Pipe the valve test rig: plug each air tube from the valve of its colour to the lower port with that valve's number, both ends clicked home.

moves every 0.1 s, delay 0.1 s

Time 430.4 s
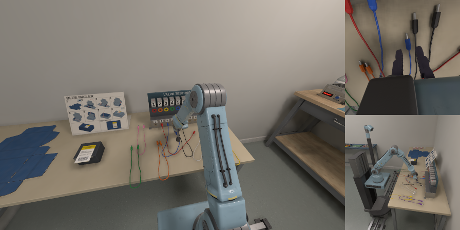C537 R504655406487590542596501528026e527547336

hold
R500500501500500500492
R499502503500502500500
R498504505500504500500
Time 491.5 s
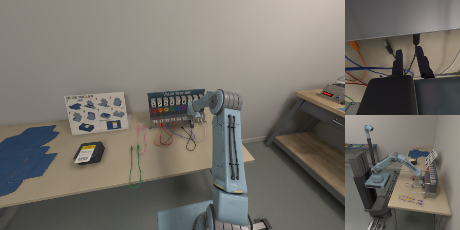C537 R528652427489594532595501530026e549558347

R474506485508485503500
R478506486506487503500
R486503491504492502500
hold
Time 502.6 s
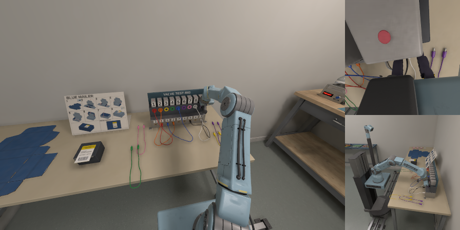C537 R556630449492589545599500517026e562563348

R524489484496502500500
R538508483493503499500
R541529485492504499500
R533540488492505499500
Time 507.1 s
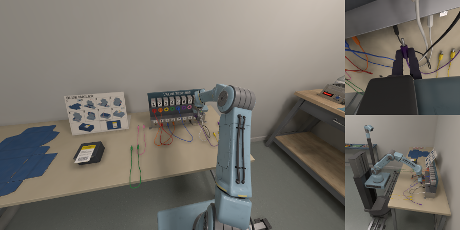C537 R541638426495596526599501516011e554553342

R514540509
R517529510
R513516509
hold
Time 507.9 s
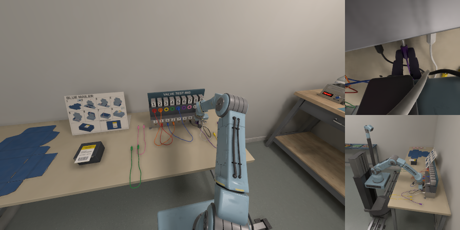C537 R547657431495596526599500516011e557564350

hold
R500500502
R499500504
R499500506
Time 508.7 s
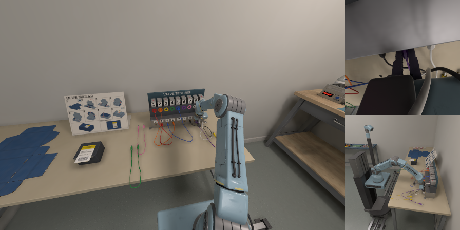C537 R546657434495597526599501517011e557567352

R497500521
R497500521
R498500515
R499500507
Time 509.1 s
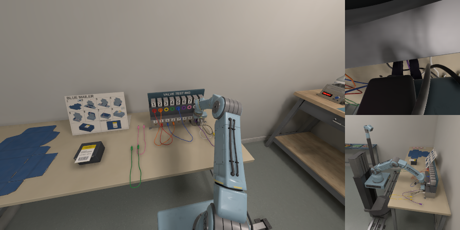C537 R546657438494597523599502516011e556571356

R501500499
R501500497
hold
hold
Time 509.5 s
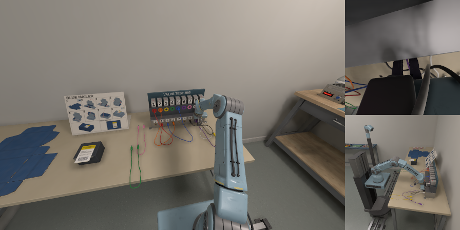C537 R546657436495596527599501517011e557568353

R500499497500500499514
hold
hold
hold
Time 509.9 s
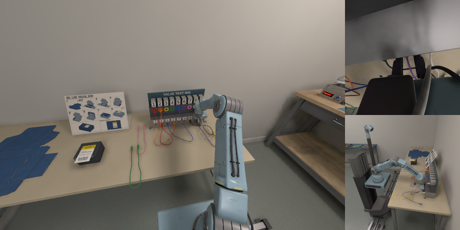C537 R546657436495596527599500517026e556568353

R501498499
R500489496
R500476492
R499462493501501500500
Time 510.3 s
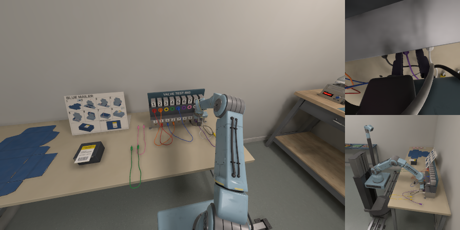C537 R546654434495596527599500517026e556566352

R500455496502503501500
R504450499503503501500
R511452501503504500500
R525462502503504500500
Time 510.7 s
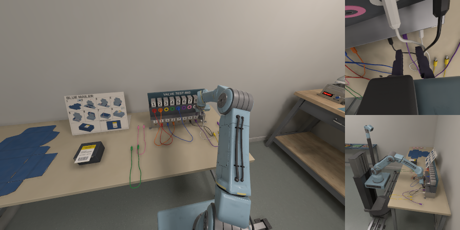C537 R547634433496595530599500513026e556556344

R538475502503504500500
R548488503503504501500e526500493
R549499503503504501500e528506496
R550511503503504500500e527510499
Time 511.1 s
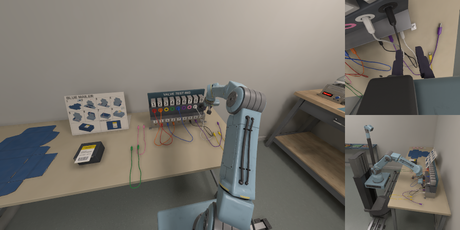C537 R564625434497594535600500507026e562553340

R546520502503503500500
R538531502504503500500
R532539502504504500500
R526543501503504500500
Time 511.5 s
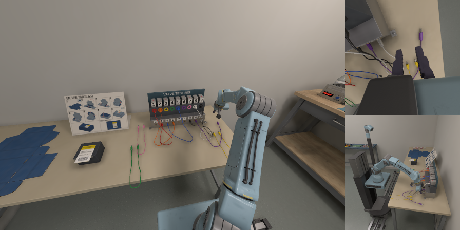C537 R582635435499592540600500502026e573558340

R524543501503503500500
R521538501503503500500
R516530501502502500500
R509516500501501500500
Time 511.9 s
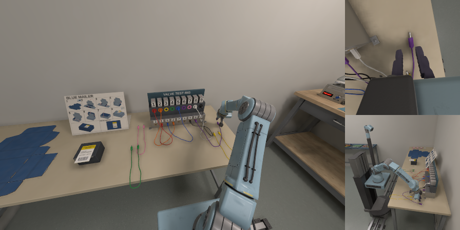C537 R592652436501590543600500497026e580567343

hold
hold
hold
hold
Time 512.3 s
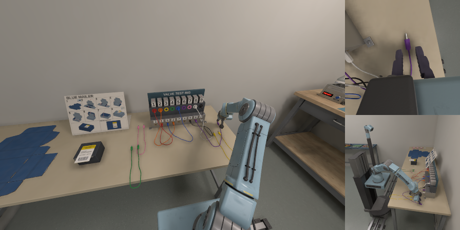C537 R593655436501590544600500497026e581569344

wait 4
R500512503500501500500
R500524505
R502526505
R505517502
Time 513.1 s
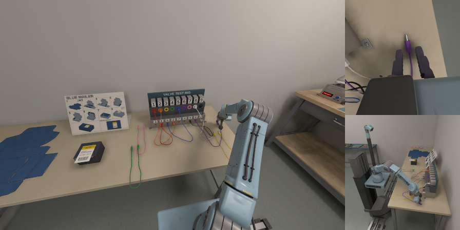C537 R593660437501590544600500496026e581572346

R503509499
hold
hold
hold
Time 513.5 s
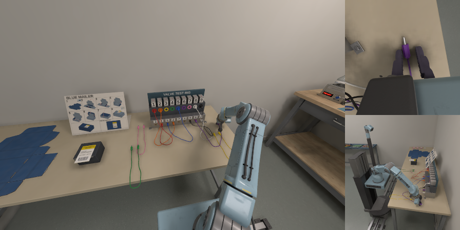C537 R594665437501590544600500496026e582575348

R500501500500500500474
hold
hold
hold
hold
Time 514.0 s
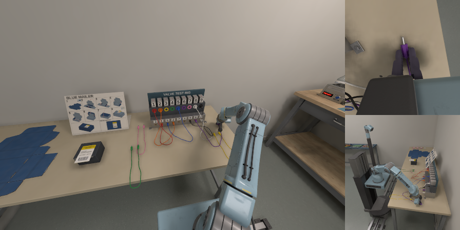C537 R594665437501590544600500496012e582575348

hold
R500498500
R498487496
R494473493
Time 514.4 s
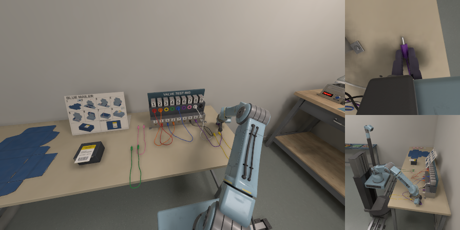C537 R594664437501590544600500496011e582575348

R484461494500498500500
R474457496500497500500
R469454497500496500500
R468454496500496501500
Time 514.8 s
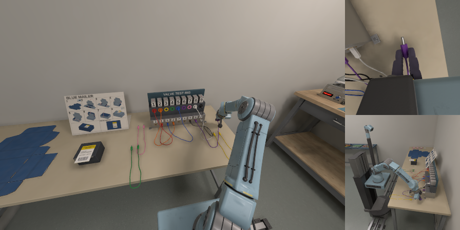C537 R588650434501590544600500498011e578564342

R465459496500496501500
R461463495500496500500
R454473494500496500500
R449484492500496500500
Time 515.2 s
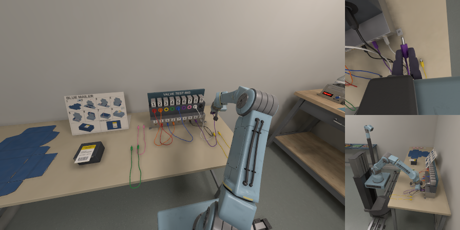C537 R572632432498590544600501504011e569552337

R445493492501496500500
R445499494501496500500
R443501498500496500500e475496502
R443501502500496500500e475500506
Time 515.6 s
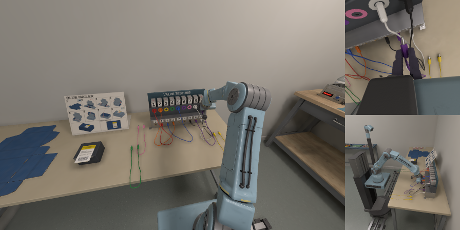C537 R550628429495589545599500510011e557546334

R445502506500496500500
R449503511500496500500
R464505517
R481507520500499500500
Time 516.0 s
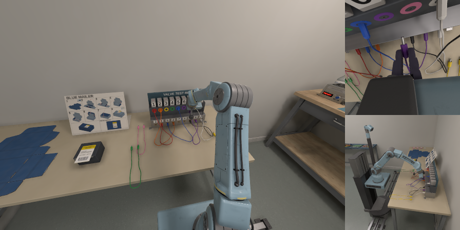C537 R526628432492589544599500516011e546548338

R494505514
hold
hold
hold
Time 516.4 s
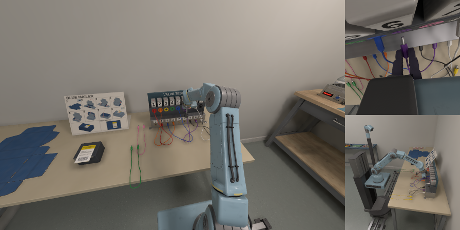C537 R521630437492589544599500517011e543552343

hold
hold
hold
hold
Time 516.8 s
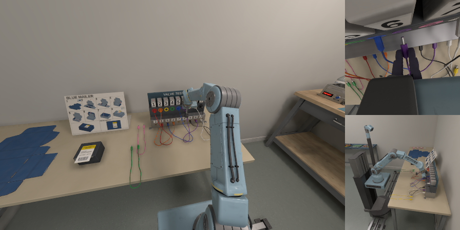C537 R521630437492589544599500517011e543552343

hold
hold
hold
R500501504
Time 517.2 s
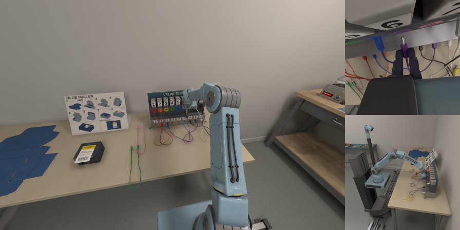C537 R521630437492589544599500517011e543552343

R499501507
R499501508
R498499508
R498500511
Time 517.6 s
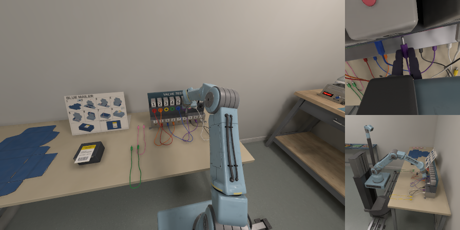C537 R521630439492589544599501517011e543554344

R497500514
R497500518
R496501521
R497501518
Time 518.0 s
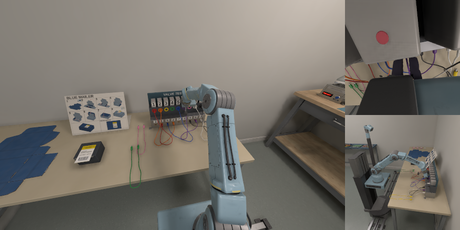C537 R520630444492590542599501516012e541558348

hold
hold
R499501508
R500501500
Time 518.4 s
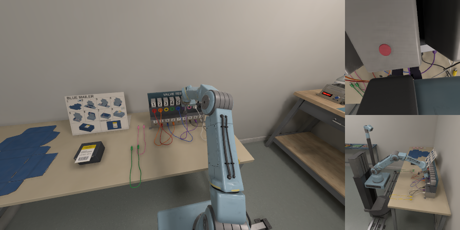C537 R520630444492591541599501516011e541559350

R500500498
R500500498
hold
hold
R500500498500500500514
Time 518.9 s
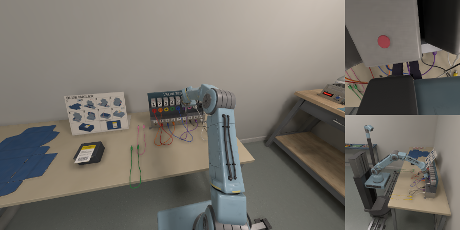C537 R520630443492589544599500517011e542557347

hold
hold
hold
hold
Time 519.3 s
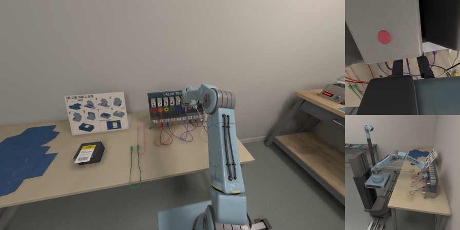C537 R520630443492589544599501517026e542557347

hold
R499494497
R497483491
R487480482
R472487473
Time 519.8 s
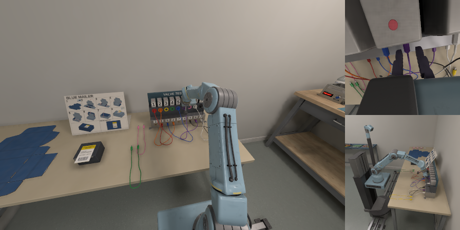C537 R519626440492589545599500517026e541554345

R461497468
R459502467
R457506466
R457509467
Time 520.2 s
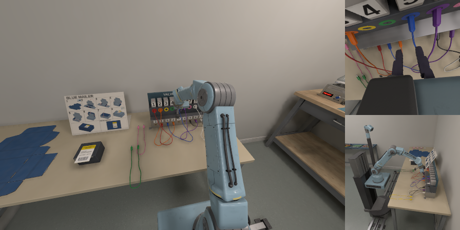C537 R503625426492589545599501517026e533546336

R459511468499500500500
R460513468
R458514467
R458514468
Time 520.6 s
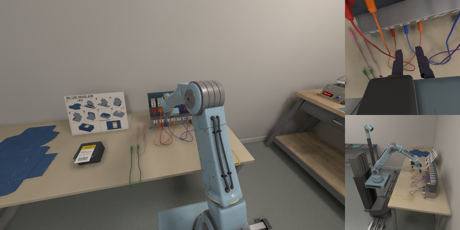C537 R485630412492590544599501517026e521542329

R459515468500501500500
R459514467
R458514467e471502487
R459515468e471504488
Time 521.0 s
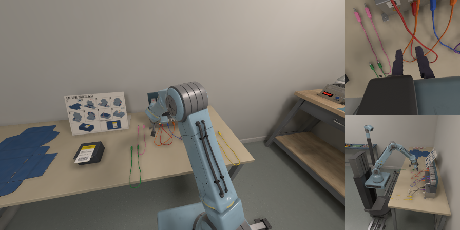C537 R468636398492590544599501516026e508541323

R460518469499500500500e468507487
R460520468e466509486
R463523470
R464526471
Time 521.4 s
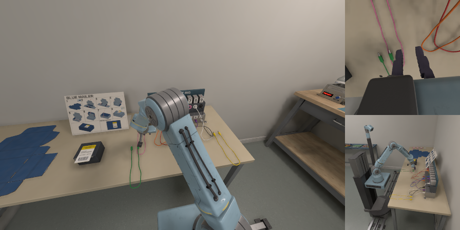C537 R451644385492590543599501516026e494544317

R466526474
R472521479
R482515485
hold
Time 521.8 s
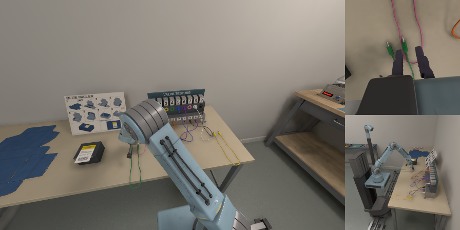C537 R437654374492590543599501515026e480550311

R499501499
hold
hold
R488502499500497500500
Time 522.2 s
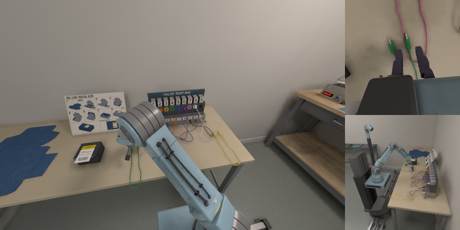C537 R436655373492590543599501515026e478551310

R477506497500494500500
R474513496500494500500
R479516497500495500500
R488517499500497500500
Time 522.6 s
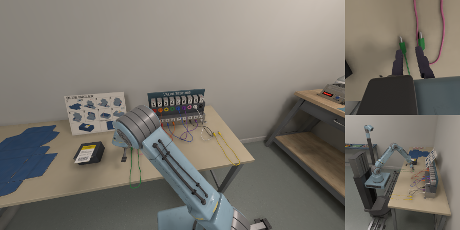C537 R428659372489590542597501523026e475555311

R496516500
R502512501
R503506501
R503502500
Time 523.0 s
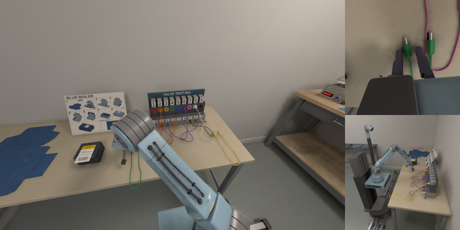C537 R426665372488590542597501524026e471559312

hold
hold
R500500500
R500500500500500500474
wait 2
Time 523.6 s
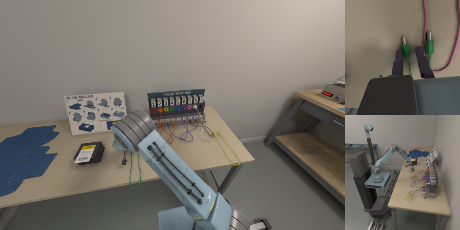C537 R426665372488590542597501524026e471559312

hold
hold
hold
R500499500
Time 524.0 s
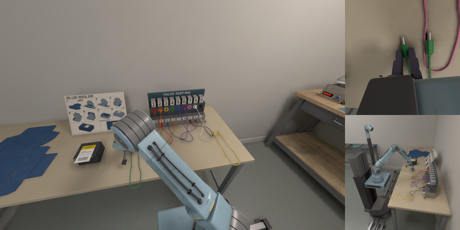C537 R426665372488590542597501524012e471559312

R503488498
R507476498
R515467506
R524467517
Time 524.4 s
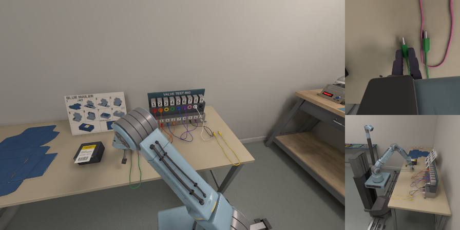C537 R428660372488590542597501524011e474556311

R530465523500501500500
R531466524500502500500
R532470525
R535474527500501500500
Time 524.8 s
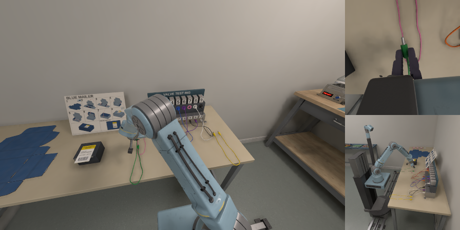C537 R439645380489590542597501523011e487547314

R538479528501501500500
R539484528501501500500
R541487529500502500500
R542488529
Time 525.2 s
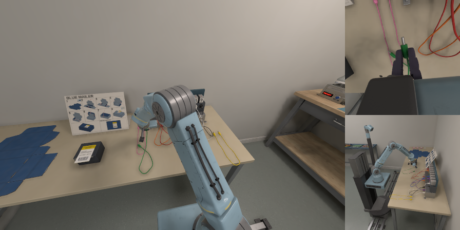C537 R455636392489590543598501522011e500542319

R541489528500501500500
R542489529501501500500
R541490530e530501515
R540492531500501500500
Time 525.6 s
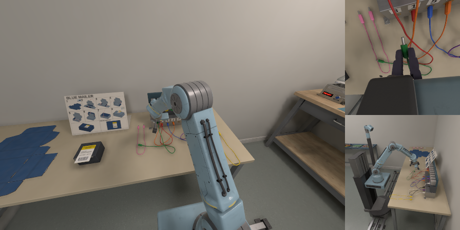C537 R473631404490589544598501520011e512540324

R539495533500502500500
R536498534
R534500536501501500500
R530502537
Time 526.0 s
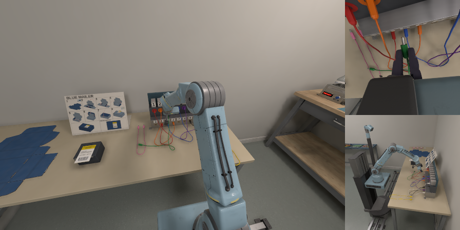C537 R490628418491589544598501518011e524543332

R517505532
R505506525500501500500
R499504514
hold
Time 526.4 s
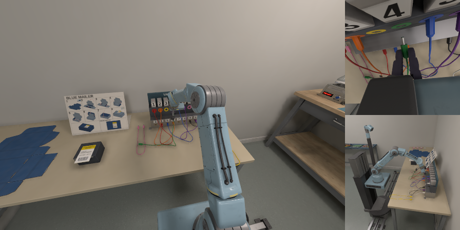C537 R498630432492589545598501517011e528551341

hold
hold
R500500503
R500499505
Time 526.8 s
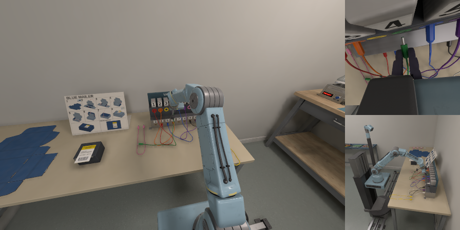C537 R498630433492589545599501517011e528552342

R499500507
R498501508
R498500511
R498500514
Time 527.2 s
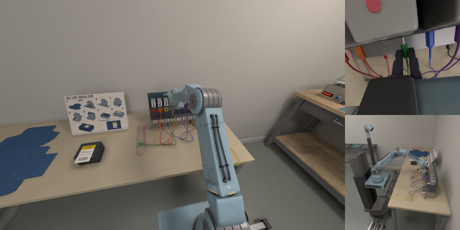C537 R497630436492589545599501517011e528554344

R497500519
R496500520
R496500521
hold
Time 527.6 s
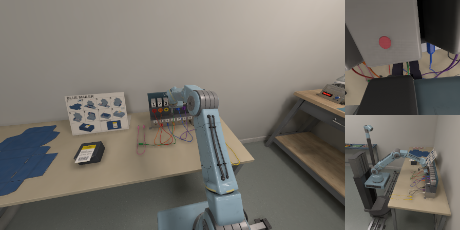C537 R496630440493591542599501516012e526558348

hold
R499500507
R500500500
R501500498504499501500
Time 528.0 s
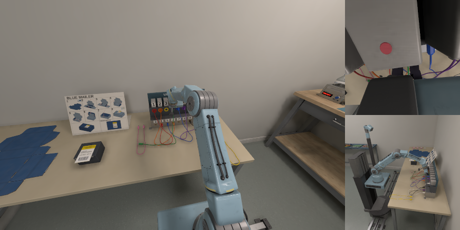C537 R497630440493590542599501516011e526558347

hold
R500499498
hold
R500499498500500500514
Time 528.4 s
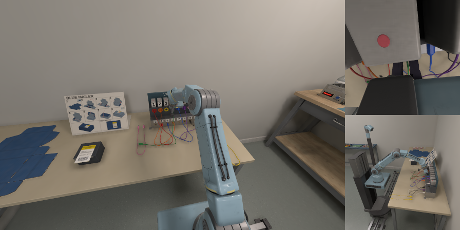C537 R497630439491589545599501517011e527556345

hold
R501499498
hold
R500498499
